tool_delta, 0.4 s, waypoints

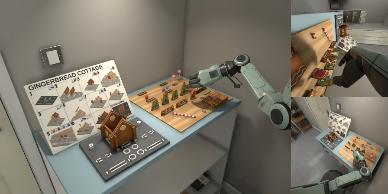R 235 523 1018, -52 57 63, -80 -8 -59, 27, tips 19 24 149, 20 88 150, 8 52 90, -13 48 80. Camera 631, -2 50 87, 100 4 0

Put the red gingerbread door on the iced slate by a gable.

R514474514495498491501t500500500i500500500m500501500r500500499
